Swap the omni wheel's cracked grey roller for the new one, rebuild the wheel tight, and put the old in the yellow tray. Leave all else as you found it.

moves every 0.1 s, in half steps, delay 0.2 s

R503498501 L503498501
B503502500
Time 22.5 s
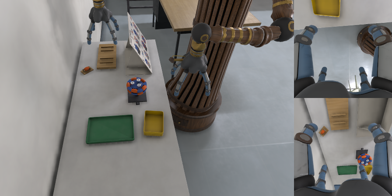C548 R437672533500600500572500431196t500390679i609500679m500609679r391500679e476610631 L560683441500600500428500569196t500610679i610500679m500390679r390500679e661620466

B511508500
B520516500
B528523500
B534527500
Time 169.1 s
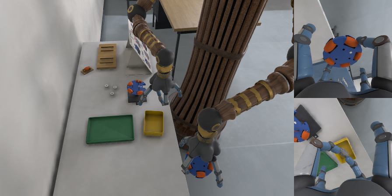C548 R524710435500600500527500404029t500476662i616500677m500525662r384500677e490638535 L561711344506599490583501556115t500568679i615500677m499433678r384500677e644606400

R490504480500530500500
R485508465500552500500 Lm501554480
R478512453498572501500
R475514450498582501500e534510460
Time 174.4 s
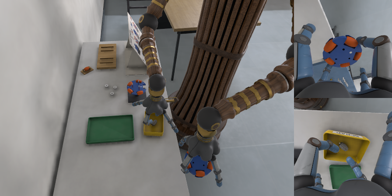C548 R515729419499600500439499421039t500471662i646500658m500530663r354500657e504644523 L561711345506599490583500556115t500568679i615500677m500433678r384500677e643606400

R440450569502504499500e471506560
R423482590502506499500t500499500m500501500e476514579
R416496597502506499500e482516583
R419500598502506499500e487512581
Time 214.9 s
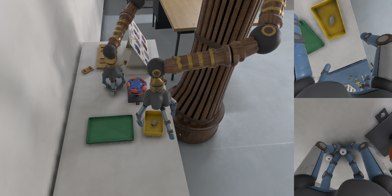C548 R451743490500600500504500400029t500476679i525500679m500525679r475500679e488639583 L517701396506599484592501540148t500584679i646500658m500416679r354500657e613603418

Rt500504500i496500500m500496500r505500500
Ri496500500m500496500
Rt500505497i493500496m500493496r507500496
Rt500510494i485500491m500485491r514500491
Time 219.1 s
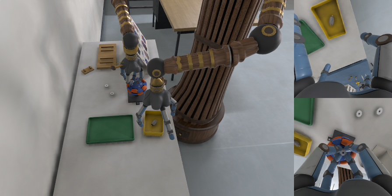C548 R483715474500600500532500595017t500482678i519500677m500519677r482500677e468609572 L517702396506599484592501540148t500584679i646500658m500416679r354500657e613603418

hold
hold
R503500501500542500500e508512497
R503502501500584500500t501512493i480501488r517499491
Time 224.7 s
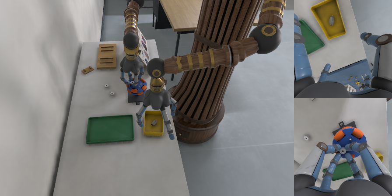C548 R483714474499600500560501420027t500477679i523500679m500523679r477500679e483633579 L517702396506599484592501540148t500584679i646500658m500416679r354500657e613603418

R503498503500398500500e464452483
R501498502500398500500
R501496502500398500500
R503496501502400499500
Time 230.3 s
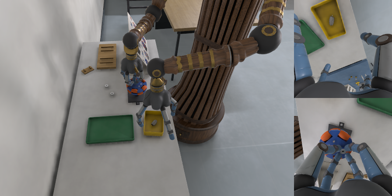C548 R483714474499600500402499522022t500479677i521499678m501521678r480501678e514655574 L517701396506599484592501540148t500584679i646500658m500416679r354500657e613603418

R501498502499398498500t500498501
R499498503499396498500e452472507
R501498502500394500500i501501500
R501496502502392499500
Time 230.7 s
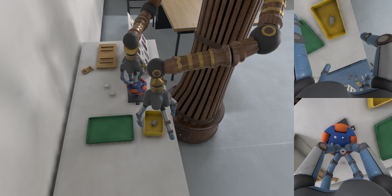C548 R483714474499600500416499445026t500477679i522499678m500523679r477500679e505651577 L517702396506599484592501540148t500584679i646500658m500416679r354500657e613603418

R501496502501392497500e447460500
R501498502499394498500
R501498502500394500500e448458498
R503498503502392499500
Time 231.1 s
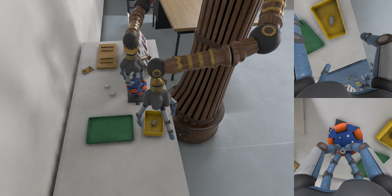C548 R482714474499600500485499401027t500477679i523500678m500523679r477500679e495644579 L517701396506599484592501540148t500584679i646500658m500416679r354500657e613603418

R501496502502394499500
R501496502499396498500e456454491
R501498502499396498500
R501498502500398500500
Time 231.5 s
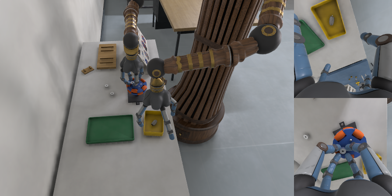C548 R483714474499600500563500422027t500477679i523500678m500523679r477500679e484634579 L517701396506599484592501540148t500584679i646500658m500416679r354500657e613603418

R501496502500398500500
R501496502500398500500e464450483
R501498502500398500500
R501498502500400500500
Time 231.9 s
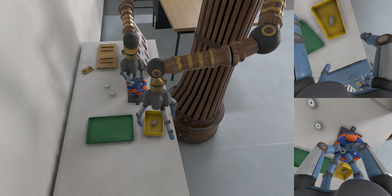C548 R483714474499600500600501491027t500477679i523500678m500523679r477500679e476624577 L517701396506599484592501540148t500584679i646500658m500416679r354500657e613603418

R503498501501402497500
R503500501502402499500
R500502500500402500500
R501504502499412498500t500505500i496500500m500496500r504500500e486466480
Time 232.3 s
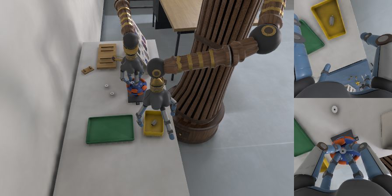C548 R483715474499600500577500563027t500477679i523500678m500523679r477500679e470615574 L517701396506599484592501540148t500584679i646500658m500416679r354500657e613603418

R503504501500430500500
R503502501500454500500t500505500i496500500m500495500r505500500
R501500502500480500500t500502499i498500499m500497499r503500499
Rt500507495i489499494m500490494r510500494
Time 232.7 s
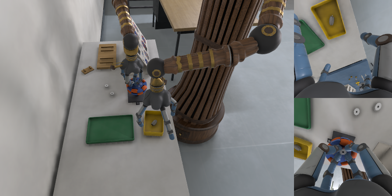C548 R483716474499600500533500594020t500481679i521501679m500520679r480500679e468609571 L517702396506599484592501540148t500584679i646500658m500416679r354500657e613603418

Rt500510493i486499491m501486491r514500491
Rt500510494i487499492
R501498502500518500500m501488493
R501496502500558500500
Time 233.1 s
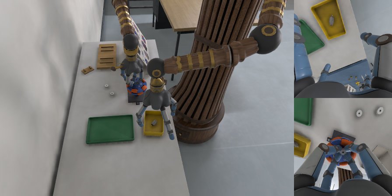C548 R483716474499600500531500595017t500482678i519500677m499519678r482500678e468609571 L517702396506599484592501540148t500584679i646500658m500416679r354500657e613603418

R501496502498588501500t500510495i486500493m500486493r514500493
R501498502498598501500t500512494i484501491m499484491r516499491e518536508
R501496502500598500500t500513492i481501489m499481489r518499489
R503496501500600500500
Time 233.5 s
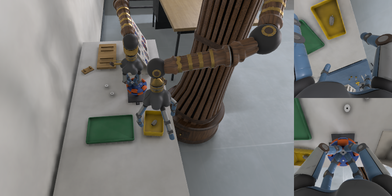C548 R483716474500600500579500562017t500482678i519500677m501519678r482501677e471616574 L517701396506599484592501540148t500584679i646500658m500416679r354500657e614603418

R503498503500602500500
R503496503500602500500t500513493
R503496503500602500500e530538502
R503496501501602502500
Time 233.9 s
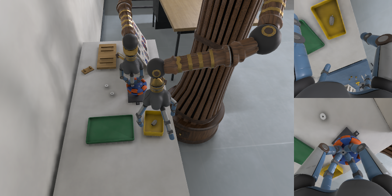C548 R482716474500600500599500488017t500482677i518500677m500518677r482500677e477626577 L517702396506599484592501540148t500584679i646500658m500416679r354500657e614603418

R503496501501602502500
R503496501498602501500
R503496501498602501500e537538497
R503496501500604500500
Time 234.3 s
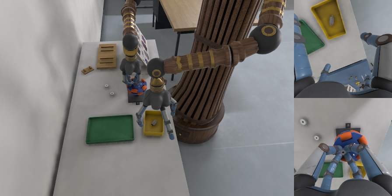C548 R482716474500600500568500427017t500482678i518500677m500518677r482500677e483633578 L517701396506599484592501540148t500584679i646500658m500416679r354500657e613603418

R503496501500606500500
R503496501501606502500r518498490e543534488
R503496501501606502500
R503496501500608500500e542528487
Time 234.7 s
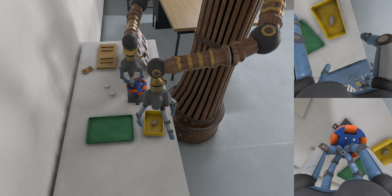C548 R482716474500600500493500400017t500482678i518500677m500518677r482500677e493642579 L517701396506599484592501539148t500584679i646500658m500416679r354500657e613603418

R503496501498608501500
R503496501499606503500
R503496501501604502500e534518483
R503496501500602500500
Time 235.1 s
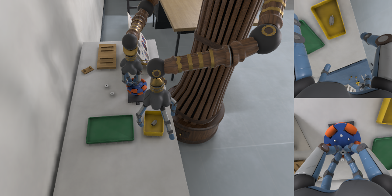C548 R482716474500600500415500447017t500482678i518500677m500518677r482500678e506652577 L517701396506599484592501540148t500584679i646500658m500416679r354500657e613603418

R503496501498602501500
R503496501499602503500e530512483
R503496501501602502500
R503496501500602500500
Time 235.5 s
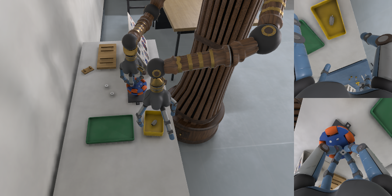C548 R483716474500600500403500523017t500482678i518500677m500518677r482500678e514656574 L517701396506599484592501540148t500584679i646500658m500416679r354500657e613603418

R503496501500602500500i482502489m499482489r518498489e520506484
R503496501501596502500t500509495i488501493m499488493r512498493
R501496502501576502500t500502499i497500499m500497499r503500499
R501496502499552503500t500499500i501500500m500501500r499500500
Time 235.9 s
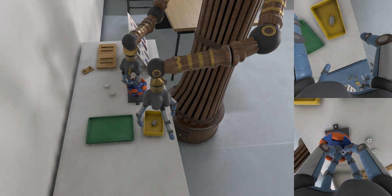C548 R483716474501600500440500580017t500482678i518500677m500518677r482500678e519657572 L517702396506599484592501540148t500584679i646500658m500416679r354500657e613603418

R501496502499526503500t500499500i501500500m500501500r499500500
Rt500499499i501500499m500502499r499500499
R501498502500500500500i501500499
Rt500499500
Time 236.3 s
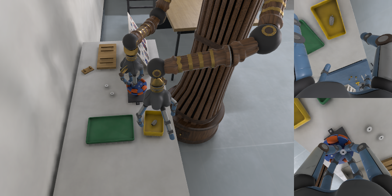C548 R483716474500600500470500595021t500480678i521500678m500521678r480500678e523659571 L517701396506599484592501540148t500584679i646500658m500416679r354500657e613603418

R501496502500486500500
R501492504500448500500i499500500m500499500e475490501
R501488504500416500500e465486504
R501490502500402500500r499500501e465484504
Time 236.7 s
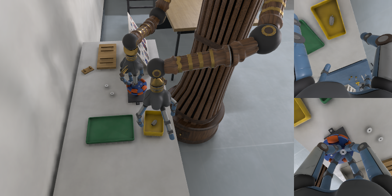C548 R483715474500600500453500588023t500479678i521500677m500521677r480500677e521658571 L517702396506599484592501540148t500584679i646500658m500416679r354500657e613603418

R501494502499398498500t500499500i501500501m500501501r498500501e465484502
R501498502499398498500t500498500m500502501r498500501
R501498502500398500500i502500501m500502501e459482505
R501498502500398500500i502500501r498500501
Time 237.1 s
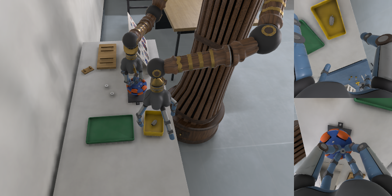C548 R483714474500600500405500530024t500478678i521500678m500521678r479500678e515656574 L517702396506599484592501539148t500584679i646500658m500416679r354500657e613603418

R501498504502398499500
R501498504502396499500t500500501m500501501e453472505
R501498502499394498500
R499498503499394498500e448466504
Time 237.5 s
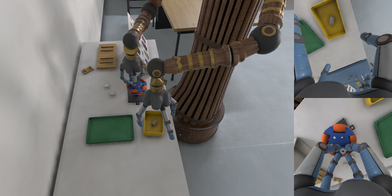C548 R483714474499600500412499452026t500477678i523500679m500523678r477500679e506651576 L517701396506599484592501540148t500584679i646500658m500416679r354500657e613603418

R501498502499394498500
R501496502499392498500
R501496502502392499500e447456496
R501498502500394500500
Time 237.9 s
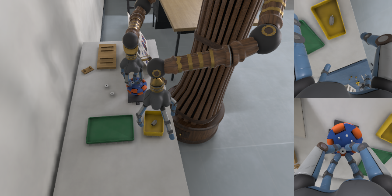C548 R483714474500600500477500403027t500477679i523500679m500523679r477500679e496645579 L517702396506599484592501540148t500584679i646500658m500416679r354500657e613603418

R501498502499394498500
R503498501499394498500e454452491
R501496502500396500500
R501496502500398500500
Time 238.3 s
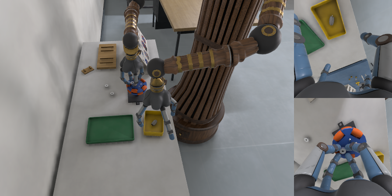C548 R483714474500600500557500418027t500477679i523500679m500523679r477500679e485635579 L517701396506599484592501540148t500584679i646500658m500416679r354500657e613603418

R503498501499398498500
R501498502499398498500
R501498502500398500500e467452480
R503496501500400500500
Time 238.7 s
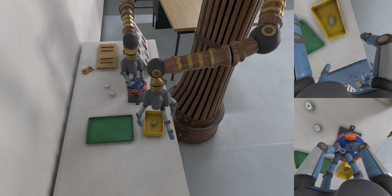C548 R483714474500600500599500483027t500477679i523500679m500523679r477500679e477626578 L517702396506599484592501540148t500584679i646500658m500416679r354500657e613603418

R503496501500400500500
R503498501500402500500
R501502502500404500500
R501506502499406498500t500504500i498500501m500497500r503500500
